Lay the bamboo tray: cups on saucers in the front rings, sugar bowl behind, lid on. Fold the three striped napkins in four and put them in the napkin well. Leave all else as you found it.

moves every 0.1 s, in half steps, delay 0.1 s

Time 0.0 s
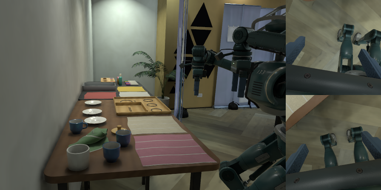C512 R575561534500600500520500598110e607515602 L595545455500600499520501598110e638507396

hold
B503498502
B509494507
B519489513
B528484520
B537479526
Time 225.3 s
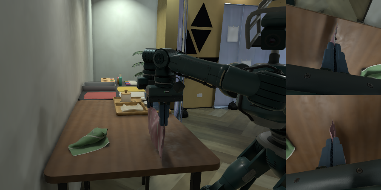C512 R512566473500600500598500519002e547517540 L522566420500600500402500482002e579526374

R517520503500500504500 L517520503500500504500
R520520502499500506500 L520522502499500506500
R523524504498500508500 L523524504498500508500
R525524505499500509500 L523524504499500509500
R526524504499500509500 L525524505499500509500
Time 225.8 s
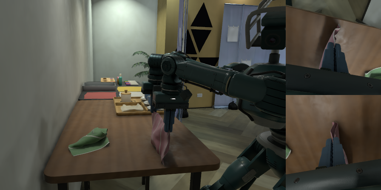C512 R516572474495600499598505518002e548518544 L526572421495600499402495482002e582528370

R526524504498500511500 L526526504498500511500
R527526505497500512500 L527526505497500512500
R529526506496500514500 L527526505497500512500
R527526505497500512500 L527526505497500512500
R527526505499500513500 L527528505496500514500
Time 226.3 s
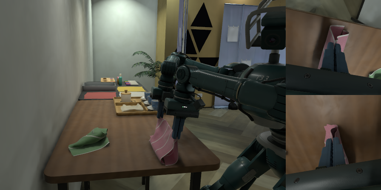C512 R524578475485599497597516518002e549519550 L533578422485599498403485482002e587531364

R528528503498500515500 L527528505496500514500
R527528505498500515500 L527530505498498515500e517502482
R527530505498500515500 L527530505497500517500e515504486
R527528505497500517500 L527528505497500517500
R527528505497500517500 L526528504496500514500
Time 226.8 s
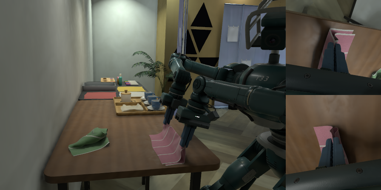C512 R531586477472596496594529517002e550520554 L541586424471596495406471483002e591533359

R526526504496500514500 L524528503496500514500
R525526505496500514500e498504496 L523528504495500516500
R523524504498500515500 L523524504498500515500
R521520503499498513500 L523520504497500512500
R517516503 L518516501498500508500
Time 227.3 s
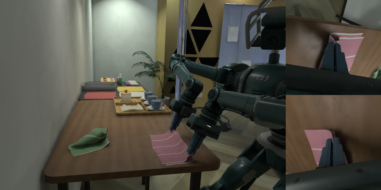C512 R538593478458590493589543516002e550522554 L548593425458590493411457484002e593537357

R512512503500500504500 L512512503
R511510502 L511510502499500502500
R509506501 L508506502
hold
hold
